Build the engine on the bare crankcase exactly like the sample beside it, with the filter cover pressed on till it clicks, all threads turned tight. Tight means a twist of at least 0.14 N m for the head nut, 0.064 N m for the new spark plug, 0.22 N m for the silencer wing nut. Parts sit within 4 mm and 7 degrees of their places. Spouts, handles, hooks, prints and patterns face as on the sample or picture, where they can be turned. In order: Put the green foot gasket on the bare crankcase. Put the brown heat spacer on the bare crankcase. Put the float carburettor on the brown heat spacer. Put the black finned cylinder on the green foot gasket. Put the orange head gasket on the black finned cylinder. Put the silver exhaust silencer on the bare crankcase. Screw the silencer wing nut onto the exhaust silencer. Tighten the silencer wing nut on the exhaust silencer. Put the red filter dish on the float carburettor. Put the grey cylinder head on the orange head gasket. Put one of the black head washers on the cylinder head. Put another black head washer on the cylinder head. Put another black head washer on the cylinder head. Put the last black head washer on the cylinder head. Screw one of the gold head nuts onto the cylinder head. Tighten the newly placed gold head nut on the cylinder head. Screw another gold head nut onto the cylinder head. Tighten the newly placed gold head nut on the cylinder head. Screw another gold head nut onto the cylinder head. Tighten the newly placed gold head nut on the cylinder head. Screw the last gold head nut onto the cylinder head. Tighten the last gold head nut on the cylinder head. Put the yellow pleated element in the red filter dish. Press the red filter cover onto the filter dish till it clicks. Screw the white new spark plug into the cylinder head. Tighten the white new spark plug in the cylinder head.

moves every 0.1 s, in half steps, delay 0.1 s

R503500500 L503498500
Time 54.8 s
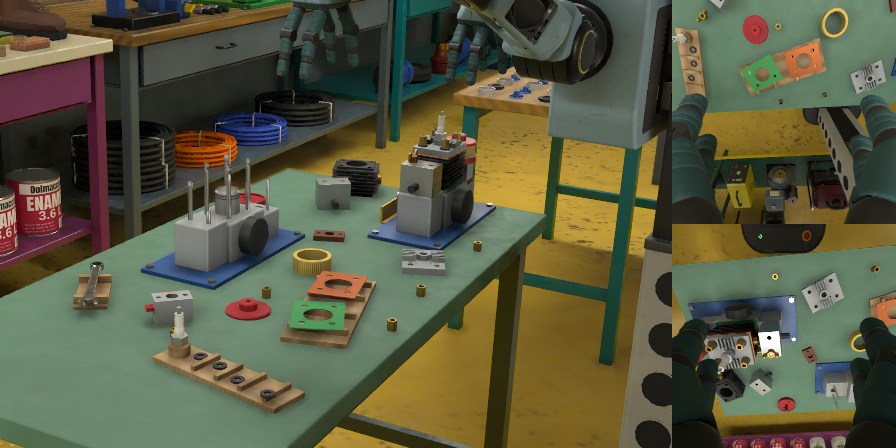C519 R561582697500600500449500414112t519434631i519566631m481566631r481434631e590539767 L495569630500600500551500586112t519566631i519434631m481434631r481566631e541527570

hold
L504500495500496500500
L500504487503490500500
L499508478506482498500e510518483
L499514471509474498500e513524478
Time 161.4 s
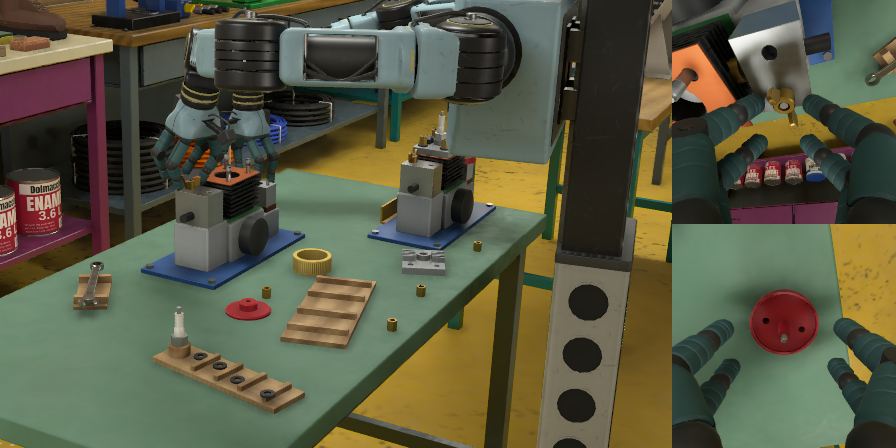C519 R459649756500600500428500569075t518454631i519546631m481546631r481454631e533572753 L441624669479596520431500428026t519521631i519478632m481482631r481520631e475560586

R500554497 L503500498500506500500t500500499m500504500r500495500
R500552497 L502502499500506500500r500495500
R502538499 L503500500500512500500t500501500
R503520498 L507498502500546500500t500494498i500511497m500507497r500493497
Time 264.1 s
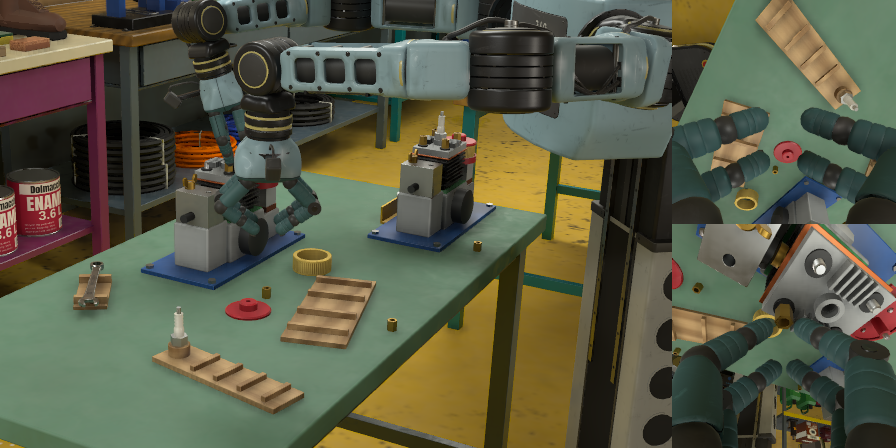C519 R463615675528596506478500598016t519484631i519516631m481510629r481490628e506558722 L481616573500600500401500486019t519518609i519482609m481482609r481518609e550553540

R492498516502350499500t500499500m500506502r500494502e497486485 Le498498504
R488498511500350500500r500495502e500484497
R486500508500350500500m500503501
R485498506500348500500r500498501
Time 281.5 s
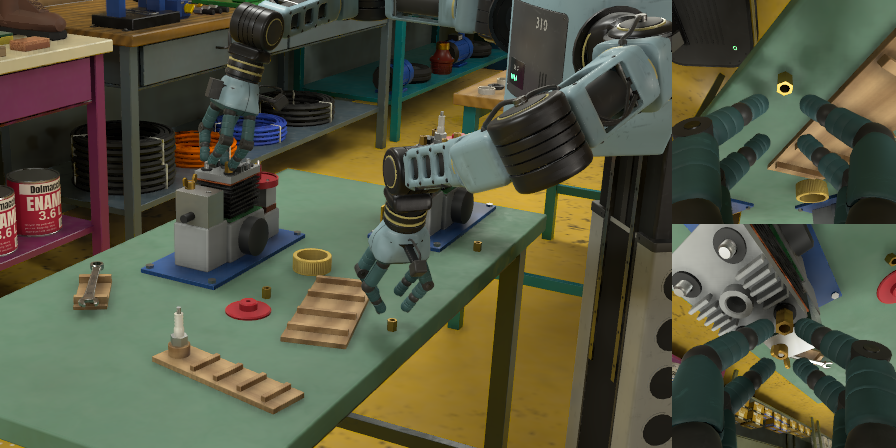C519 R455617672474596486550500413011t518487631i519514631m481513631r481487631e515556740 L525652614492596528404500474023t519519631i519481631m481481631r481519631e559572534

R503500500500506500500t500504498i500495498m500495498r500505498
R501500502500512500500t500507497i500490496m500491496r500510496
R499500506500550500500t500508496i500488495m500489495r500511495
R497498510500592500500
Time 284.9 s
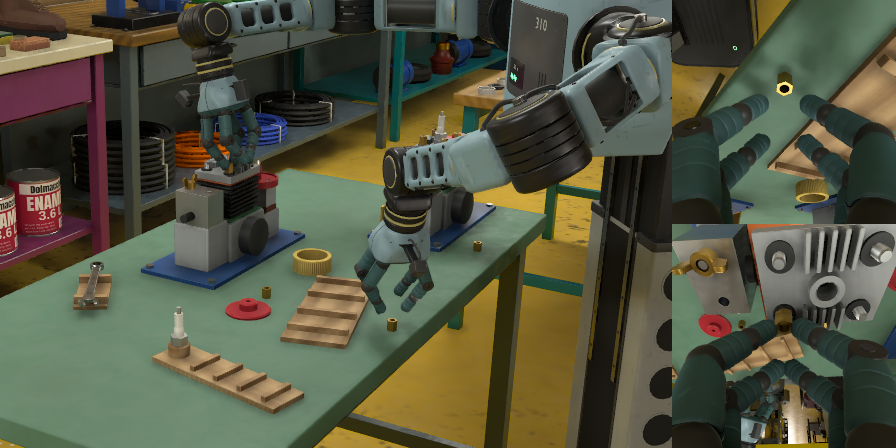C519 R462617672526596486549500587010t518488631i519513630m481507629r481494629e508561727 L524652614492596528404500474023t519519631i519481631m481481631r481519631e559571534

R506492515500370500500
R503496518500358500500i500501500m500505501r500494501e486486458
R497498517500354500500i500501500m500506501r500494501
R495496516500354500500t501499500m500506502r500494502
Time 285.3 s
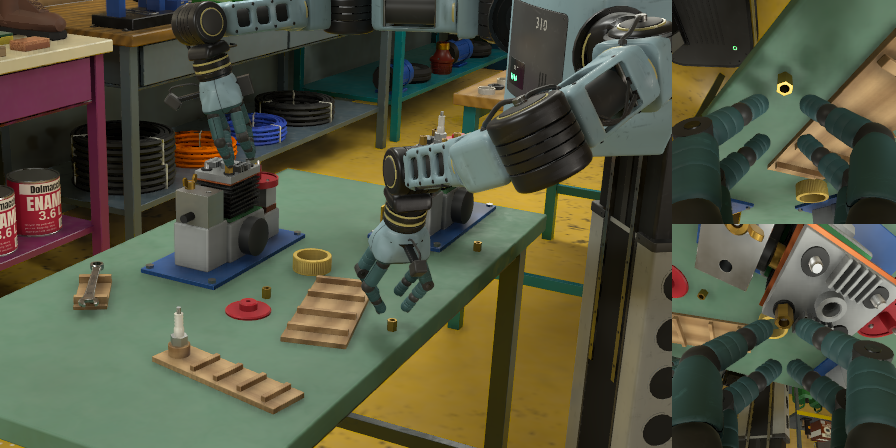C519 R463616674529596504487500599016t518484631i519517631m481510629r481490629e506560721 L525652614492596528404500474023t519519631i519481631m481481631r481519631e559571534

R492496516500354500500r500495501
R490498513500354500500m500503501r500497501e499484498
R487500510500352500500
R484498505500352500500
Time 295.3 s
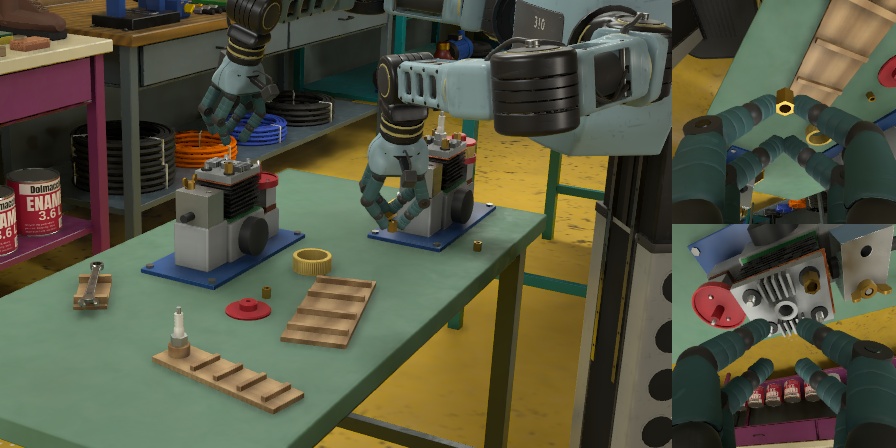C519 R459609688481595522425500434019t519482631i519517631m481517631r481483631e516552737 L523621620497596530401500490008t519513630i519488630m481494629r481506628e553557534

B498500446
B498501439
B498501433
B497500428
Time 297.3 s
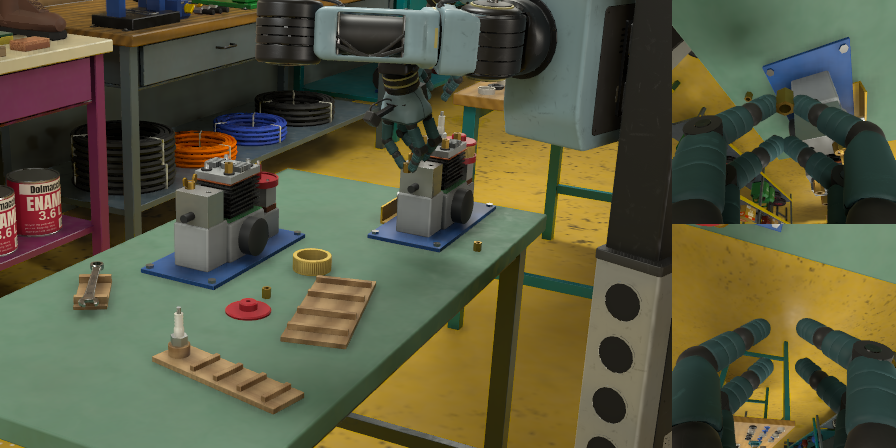C519 R555609788506596529402500522019t519482631i519517631m481517631r481483631e628552769 L537621696522596519433500574008t519513630i519488630m481494629r481506628e485557621

hold
hold
hold
hold
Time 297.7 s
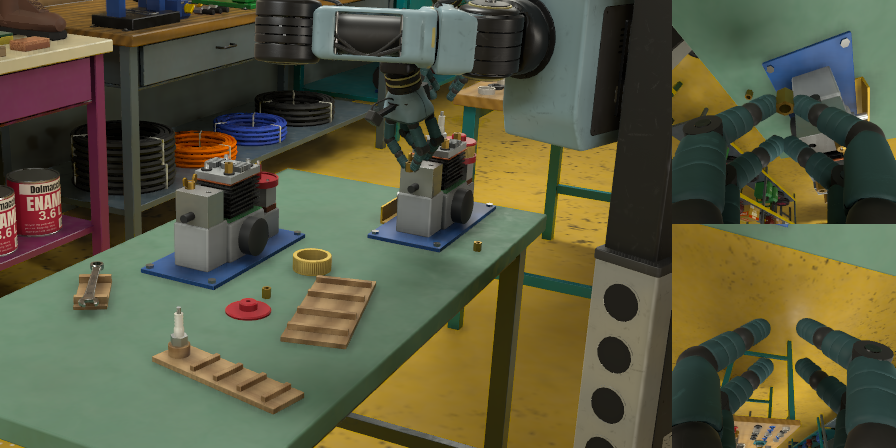C519 R556609788507596529402500522019t519482631i519517631m481517631r481483631e629552769 L538621696522596519434500575008t519513630i519488630m481494629r481506628e485557622

hold
L490496497498494501500
L475494496496484501500
L446490498494466502500
L420486497490450503500
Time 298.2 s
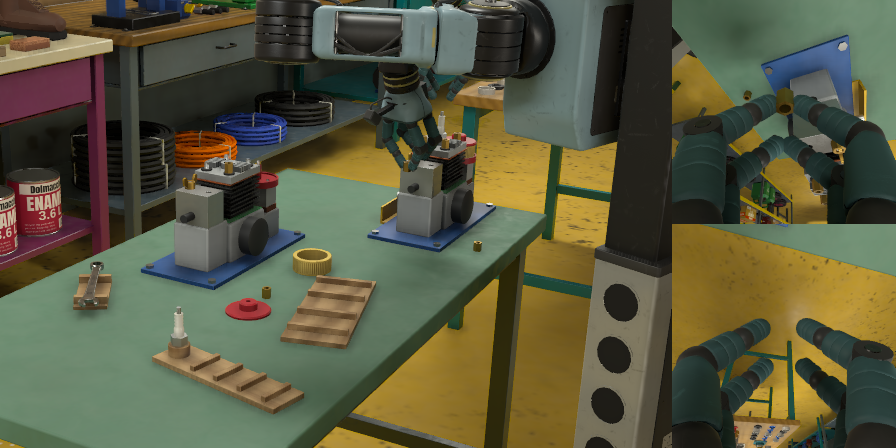C519 R556609788507596529402500522019t519482631i519517631m481517631r481483631e629552769 L536620696521596519431501573008t519513630i519488630m481494629r481506628e485557621

L389480495488430504500
L369476495488418507500
L356474494489410508500
L352474492490406507500
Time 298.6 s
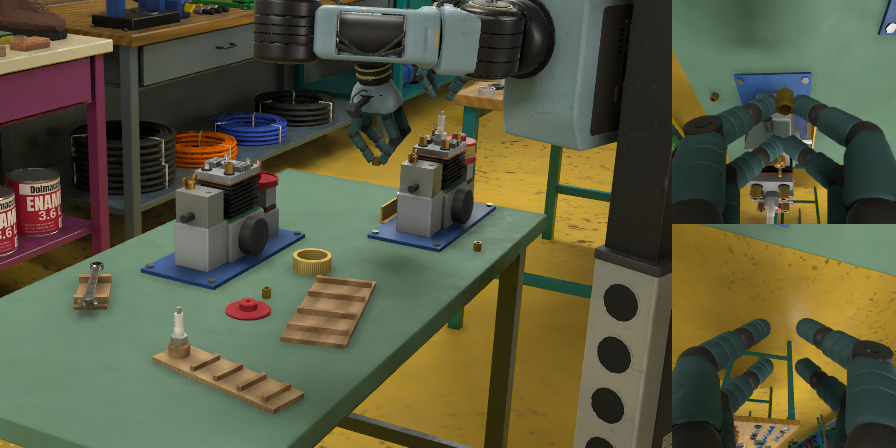C519 R556609788507596529402500522019t519482631i519517631m481517631r481483631e629552769 L516617696511597519408503538008t519513630i519488630m481494629r481506628e485555613

L350472492495404506500e504484475
L350472492499404508500
L351474493502404509500
L349474494504404509500
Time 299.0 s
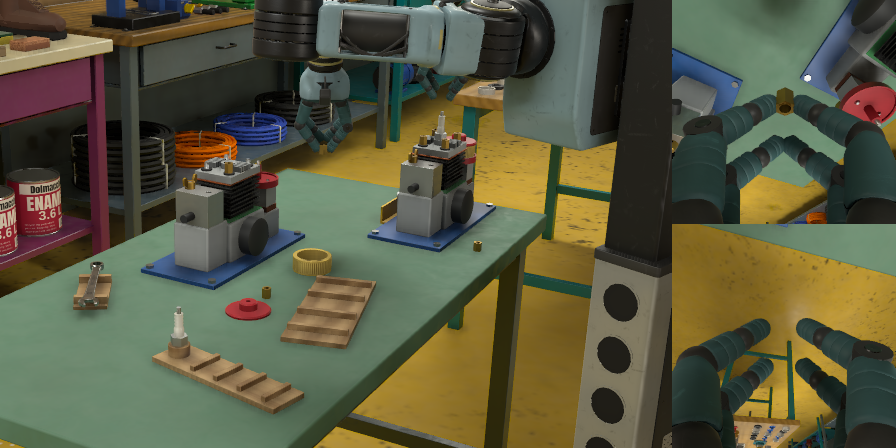C519 R556609788507596529402500522019t519482631i519517631m481517631r481483631e629552769 L494613695499598519400501491008t519513630i519488630m481494629r481506628e485553609

L349476494507404510500
L351482493510406510500
L366498494513416510500
L388512493512428509500
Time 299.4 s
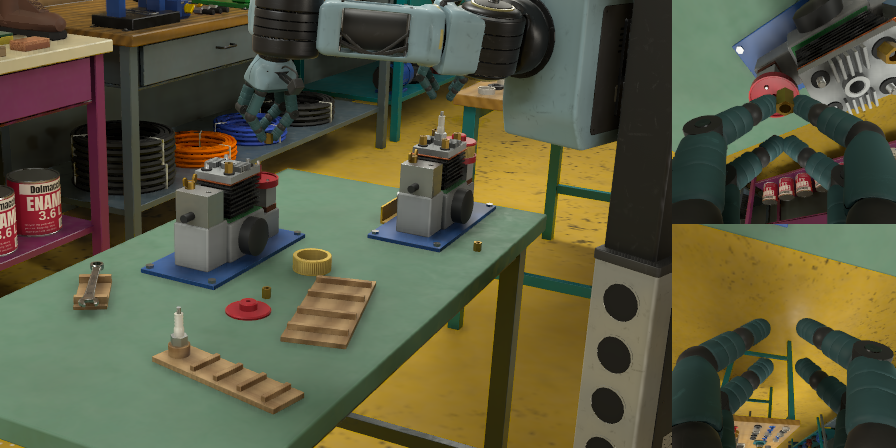C519 R556609788507596529402500522019t519482631i519517631m481517631r481483631e629552769 L465610695484597517424499435008t519513630i519488630m481494629r481506628e485552610

L425524496510452507500
L459528498506472505500
L484520499e498500511
hold
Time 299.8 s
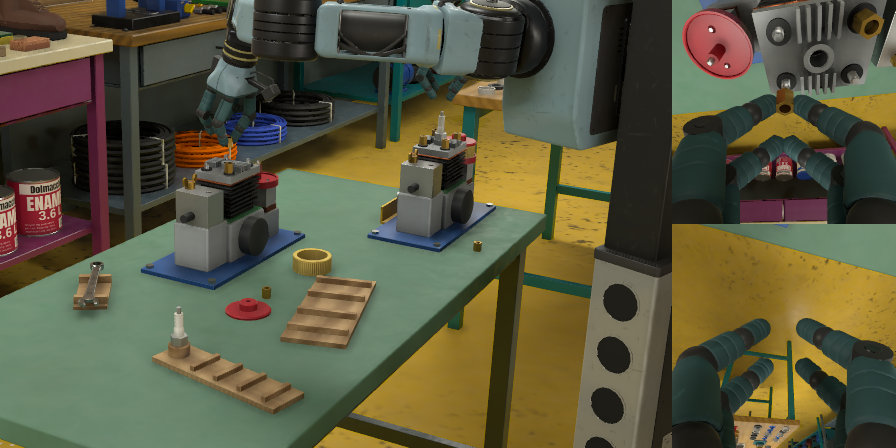C519 R556609788507596529402500522019t519482631i519517631m481517631r481483631e629552769 L453613694477596517444501417008t519513630i519488630m481494629r481506628e485554611

L502502499
hold
hold
hold
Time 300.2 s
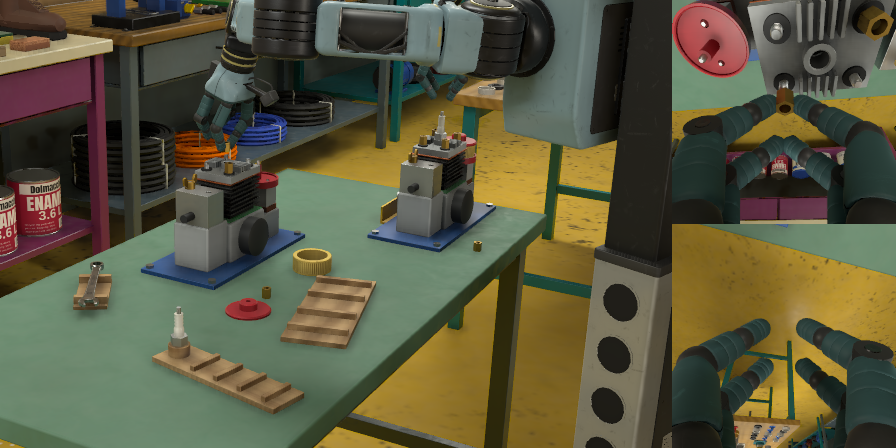C519 R556609788507596529402500522019t519482631i519517631m481517631r481483631e629552769 L452614694475596517445500417008t519513630i519488630m481494629r481506628e485553611

L501502502
L502506503497500500500
L504510502
L503512500
L502512499
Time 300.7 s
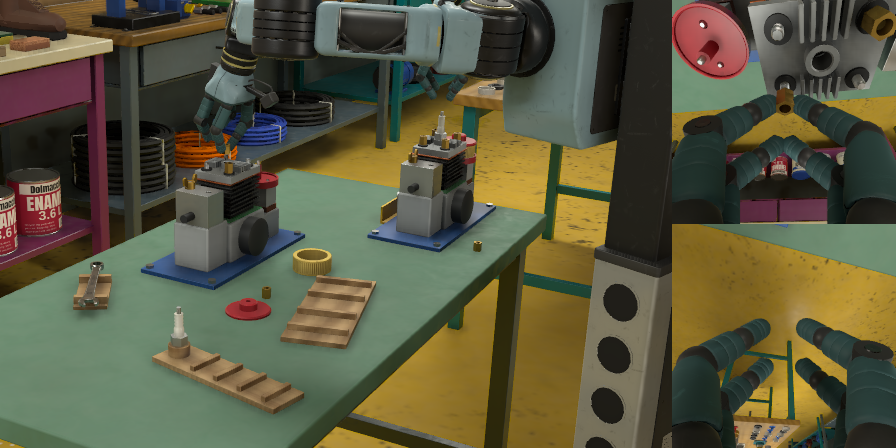C519 R556609788507596529402500522019t519482631i519517631m481517631r481483631e629552769 L452616695476596516445500416008t519513630i519488630m481494629r481506628e485553612

L502510499t500492497i500511496
hold
hold
hold
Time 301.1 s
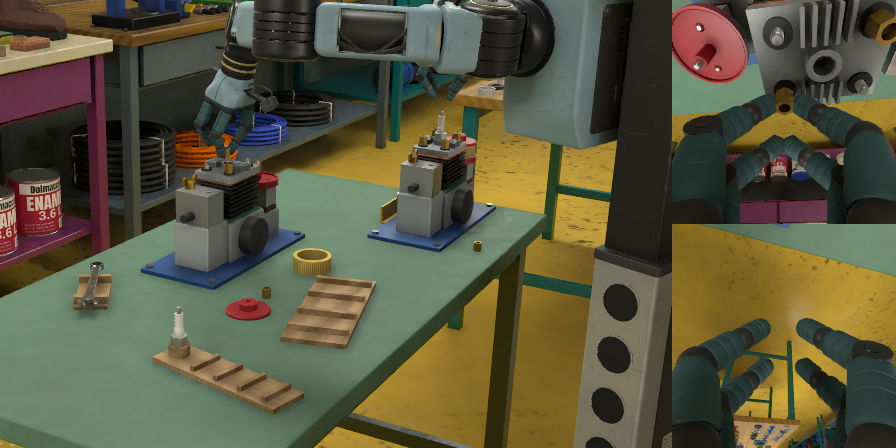C519 R556609788507596529402500522019t519482631i519517631m481517631r481483631e629552769 L452617695476596515445499417008t519512630i519488631m481494629r481506628e485554613

hold
L505500504500546500500
L509500508500590500500
L513500510500626500500
L516500508501638502500
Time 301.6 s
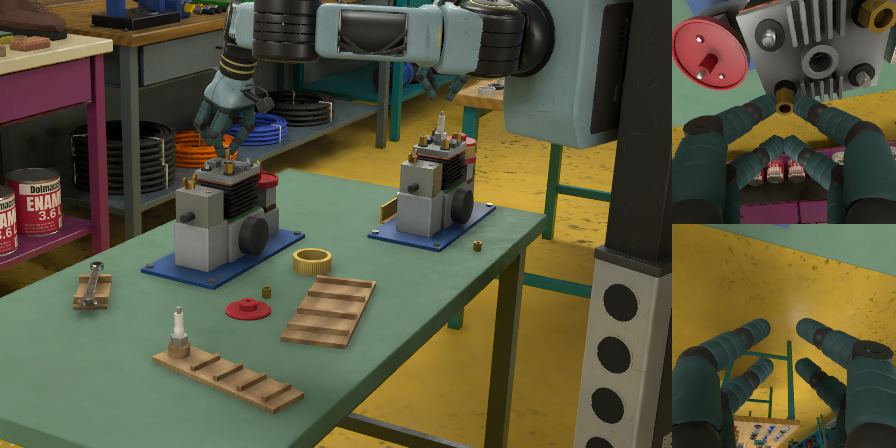C519 R556609788507596529402500522019t519482631i519517631m481517631r481483631e629552769 L453617695480596520429499430008t519512630i519488631m481494629r481506628e485555611

L518500504503642500500
L518500501503642500500
L518500497502642499500
L518500494500642500500
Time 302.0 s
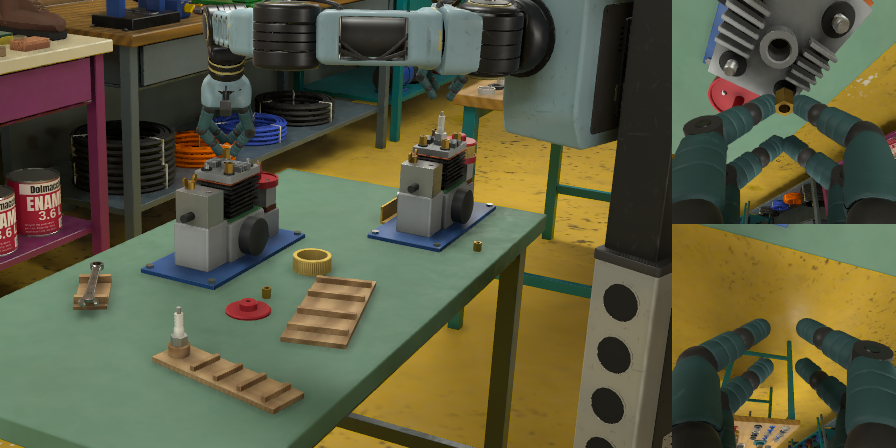C519 R556609788507596529402500522019t519482631i519517631m481517631r481483631e629552769 L456617697503596528401500512008t519512630i519488631m481494629r481506628e485558612

L517500490500642500500
L516500488501642502500e496502562
L512500486503644500500
L510500483500644500500
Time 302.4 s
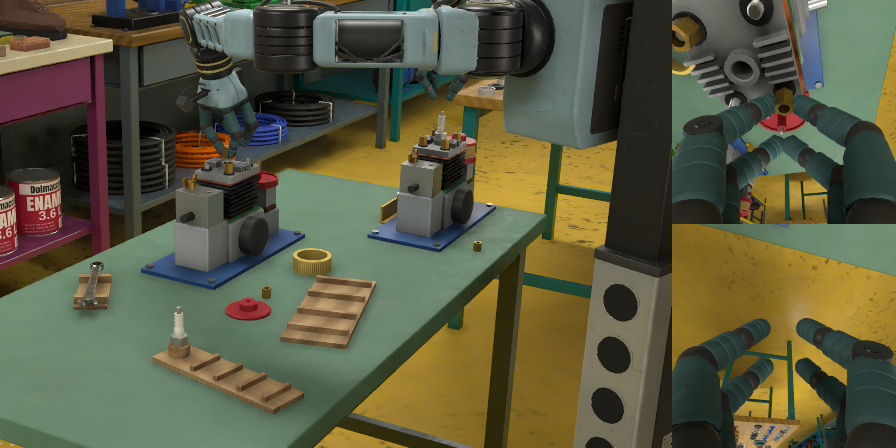C519 R556609788507596529402500522019t519482631i519517631m481517631r481483631e629552769 L459617695521596519433500574008t519512630i519488631m481494629r481506628e485559618

L506500481500642500500
L501500482500642500500
L497500482500642500500
L494500482500644500500
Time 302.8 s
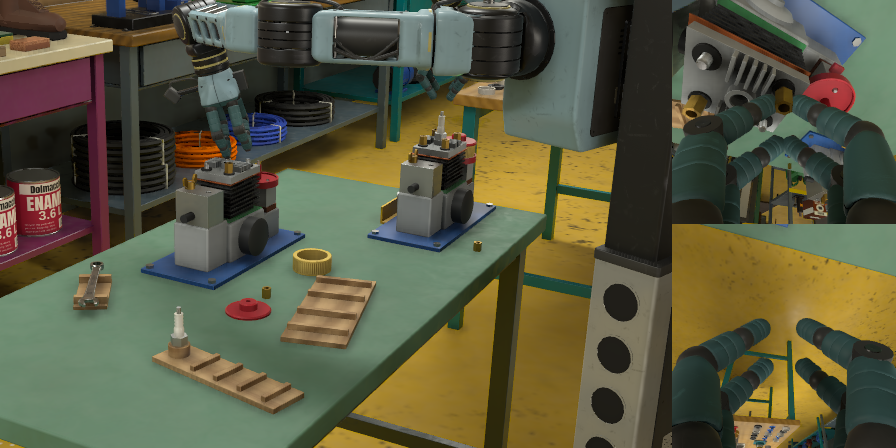C519 R556609788507596529402500522019t519482631i519517631m481517631r481483631e629553769 L460617692529596495519499598008t519512630i519488631m481494629r481506628e486559631

L489502486498644501500
L488502487498644501500
L486500491498642501500
L484500492498642501500e502484499
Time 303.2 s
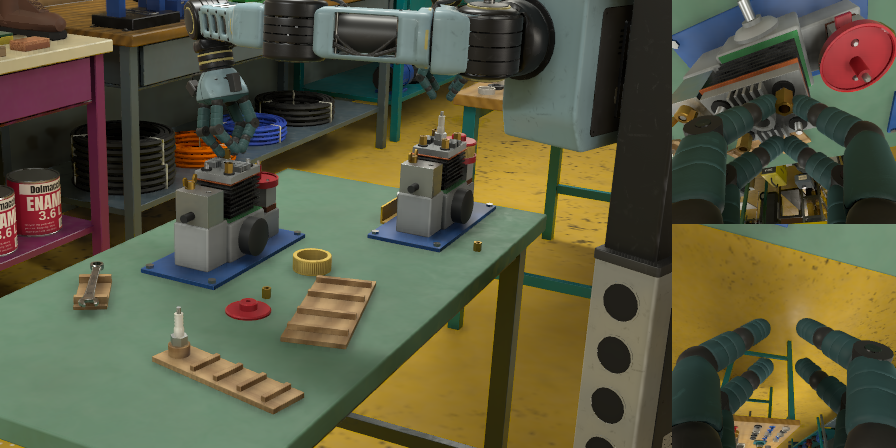C519 R556609788507596529402500522019t519482631i519517631m481517631r481483631e629553769 L458617689518596477579499561008t519512630i519488631m481494629r481506628e487558635

L483500497500642500500e499482488
L483500500500642500500
L484500505500642500500
L485500506500642500500
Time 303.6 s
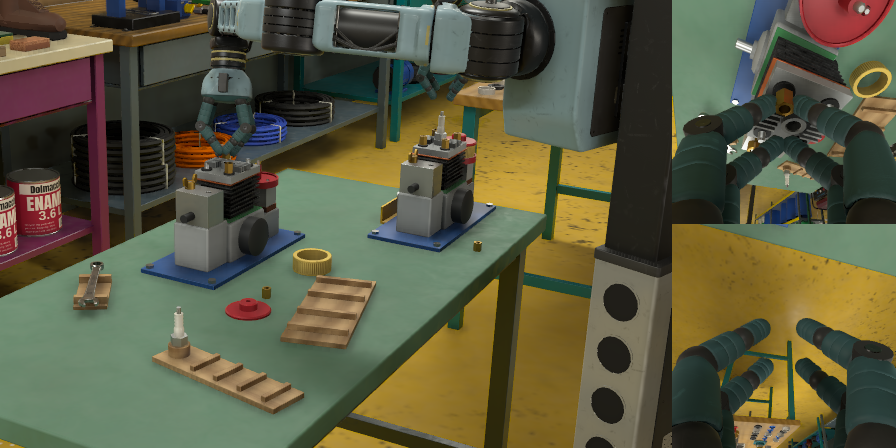C519 R556609788507596529402500522019t519482631i519517631m481517631r481483631e629553769 L455617688496596471599499483008t519512630i519488631m481494629r481506628e487555634

L488500511500642500500
L492500513500634500500
L497500510500596500500
L499498506501552502500
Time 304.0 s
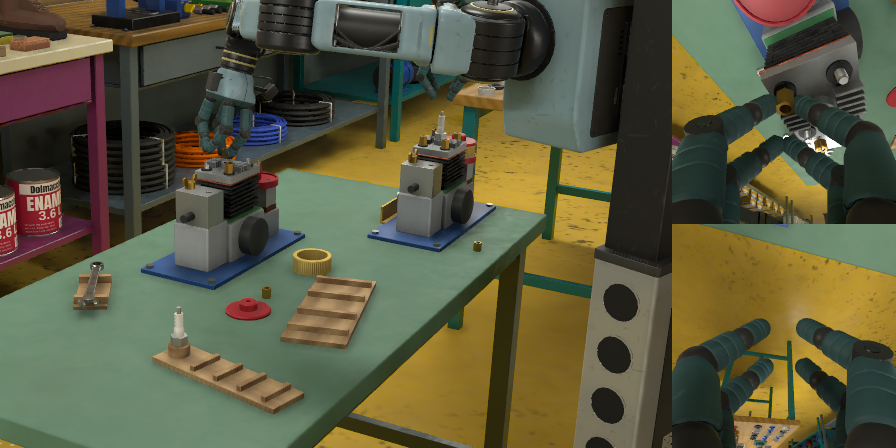C519 R556609788507596529402500522019t519482631i519517631m481517631r481483631e629553769 L452617690476596484555499417008t519513630i519489631m481494629r481506628e485554626

hold
hold
L503500500500500500500
hold
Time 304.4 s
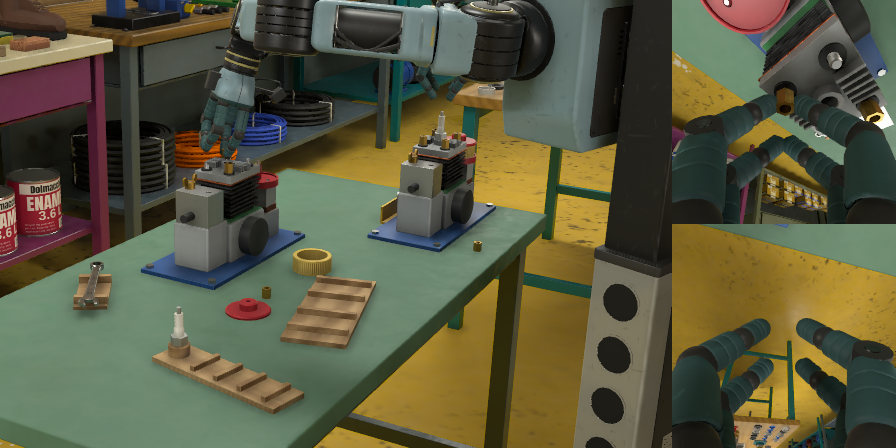C519 R556609788507596529402500522019t519482631i519517631m481517631r481483631e629553769 L452617691473596490535500406008t519513630i519489631m481494629r481506628e485554623

L502496499500496500500t500496499i500506498m500503499r500497499
L502490499500492500500t500501500i500501500m500499500r500499500
L504486495500464500500t500502500i500498500m500498500r500502500
L506482488500420500500t500503500i500496500m500497500r500504500
L511484484500380500500
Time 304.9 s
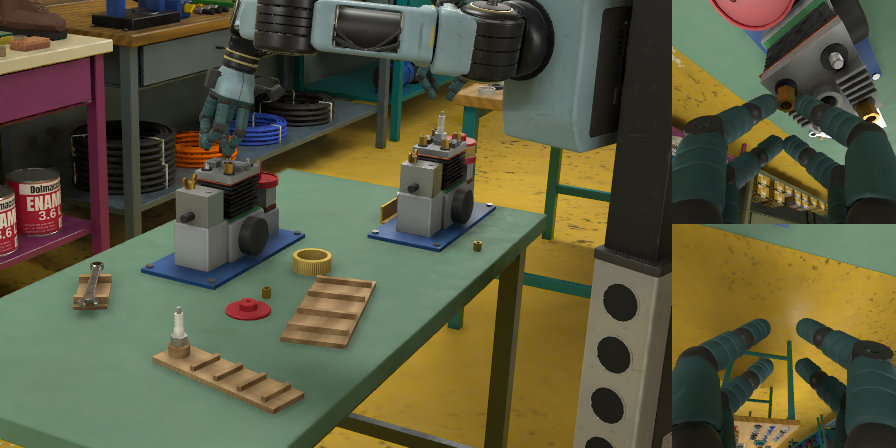C519 R556609788507596529403500522019t519482631i519517631m481517631r481483631e629553769 L452616691475596485551500414013t519515631i519487631m481492629r481508629e485554625

L514490485498358501500m500498500
L517496490498352501500i500498500m500495501r500505501e510502554
L520498493498350501500i500498500m500494502r500506502e510504547
L520498497500350503500m500494502r500506502e509508536
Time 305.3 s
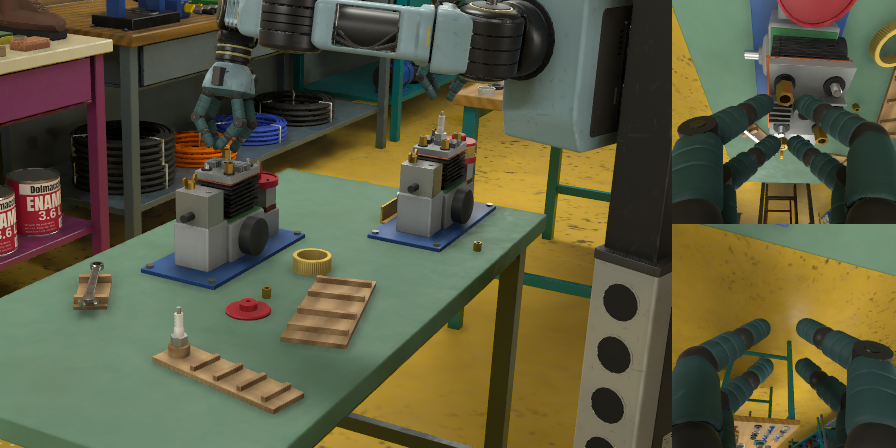C519 R556609788507596529402500522019t519482631i519517631m481517631r481483631e629553769 L454615688495596471598500480017t519517631i519484631m481488630r481513629e486554633

L522498499500350500500t500501500m500495501
L521498505500352500500m500497501r500503501
L518498507500350500500
L516498511498350501500
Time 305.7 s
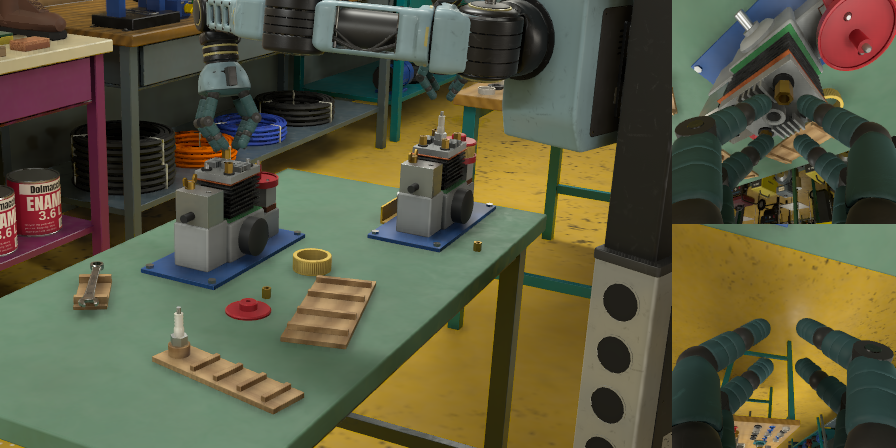C519 R556609788507596529402500522019t519482631i519517631m481517631r481483631e629553769 L458615689516596476585500553018t519517631i519483631m481484631r481516631e487556635

L512500513500350500500
L509500516500350500500
L505498516500350500500
L500498517500350500500
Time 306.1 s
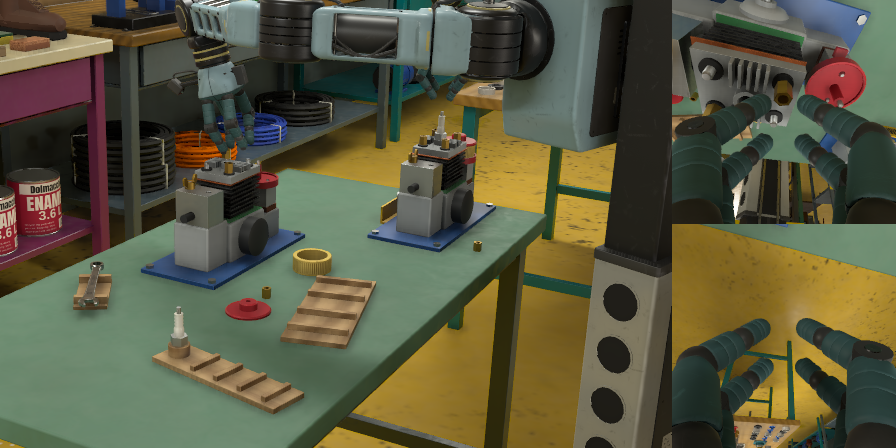C519 R556609788507596529402500522019t519482631i519517631m481517631r481483631e629553769 L460615692528596496514500599019t519517631i519483631m481483631r481517631e486558630

L496498515502350499500
L492498513502350499500e497496432
L490498513502350499500e499490438
L487498510502350499500e504488445
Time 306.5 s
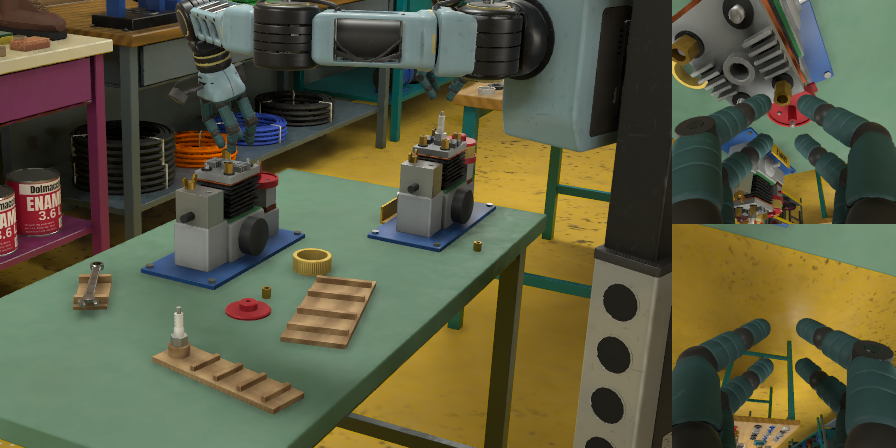C519 R556609788507596529402500522019t519482631i519517631m481517631r481483631e629553769 L458615695521596519433500574019t519517631i519483631m481483631r481517631e485558619

L488498507502350499500e504486458
L485498503502350499500
L484498499502350499500
L485500493502348499500
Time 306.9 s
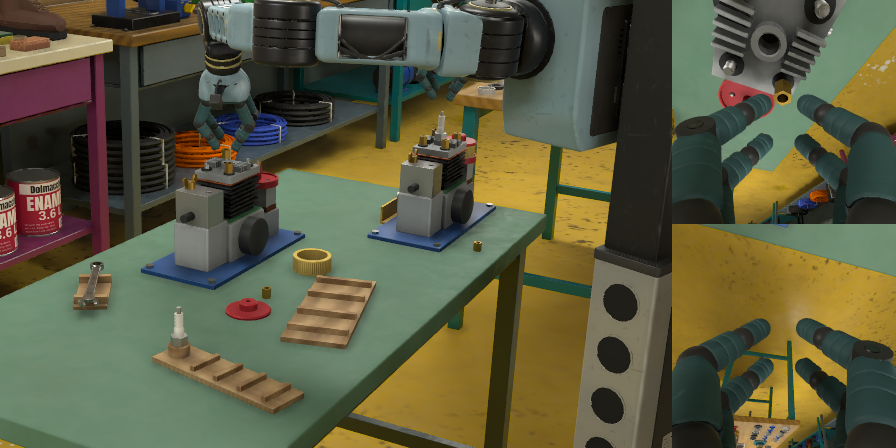C519 R556609788507596529403500522019t519482631i519517631m481517631r481483631e629553769 L455615697499596529400500497019t519517631i519483631m481483631r481517631e485556611

L487506490500348500500
L492510489501374502500
L497508492501422502500
hold
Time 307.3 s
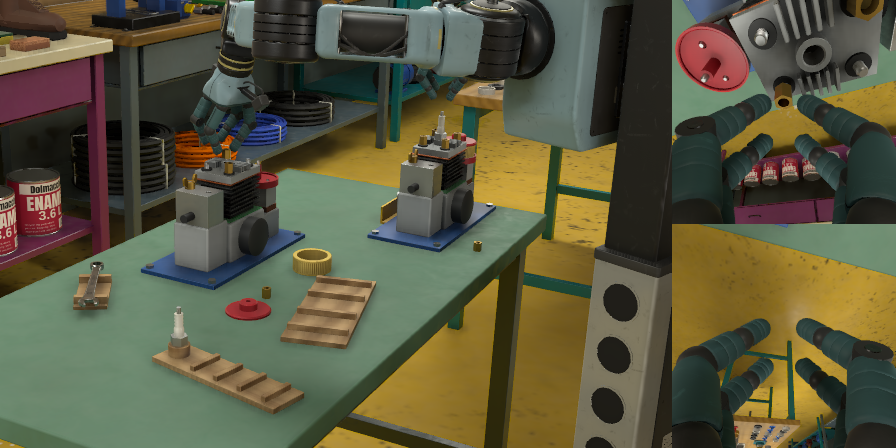C519 R556609788507596529402500522019t519482631i519517631m481517631r481483631e629553769 L452616695477596519436500423019t519517631i519483631m481483631r481517631e485554611

hold
hold
hold
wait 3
L503498500
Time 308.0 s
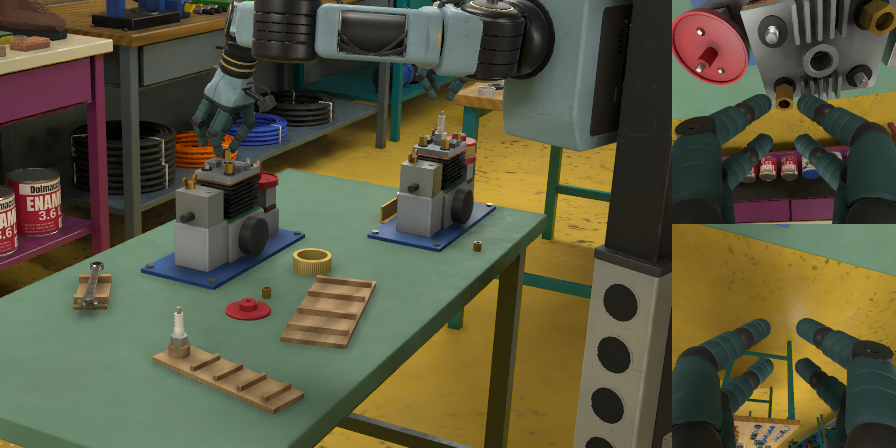C519 R556609788507596529402500522019t519482631i519517631m481517631r481483631e629553769 L452616695477596518439500421019t519517631i519483631m481483631r481517631e485554611

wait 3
Lt500496500i500505500m500505500r500495500
L503498498
L503498498500502500500t500496500i500505500m500505500r500495500
L503498498500504500500t500499500i500501499m500501499r500499499
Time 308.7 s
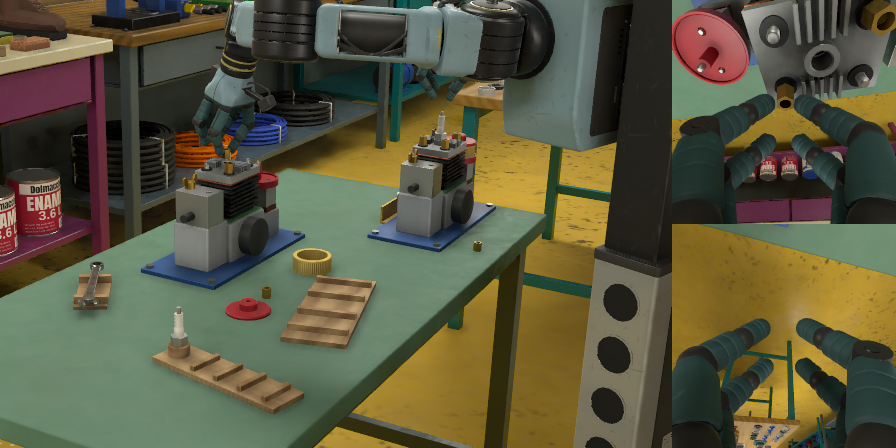C519 R556609788507596529402500522019t519482631i519517631m481517631r481483631e629553769 L452616695477596518439500421012t519515631i519486631m481487631r481514631e485554612

Lt500497499i500505498m500505498r500495498
L503500500500512500500t500494498i500510496m500509496r500491496
L506500505500552500500t500493497i500513495m500512495r500489495
L510498507500598500500m500509496
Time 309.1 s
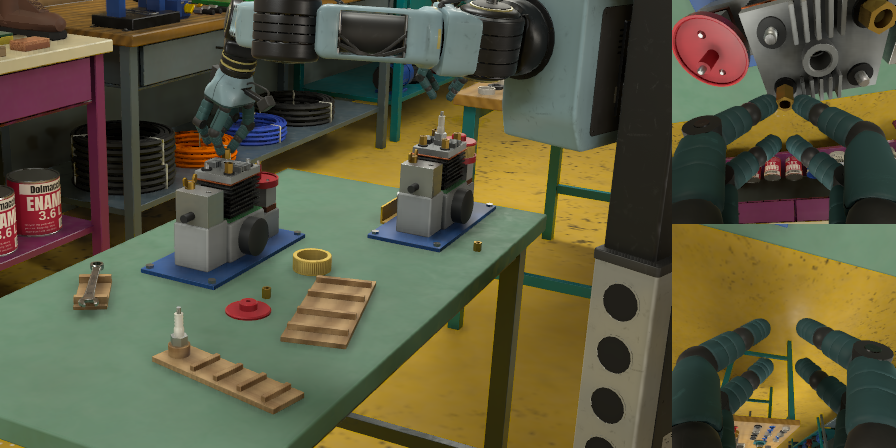C519 R556609788507596529402500522019t519482631i519517631m481517631r481483631e629553769 L452616695478596519435500424009t519513631i519488631m481492629r481508629e485554611

L516498508500632500500t500492497i500512495m500507497r500493497
L518498507500644500500e501506504
L520498503500650500500
L520498500502650499500
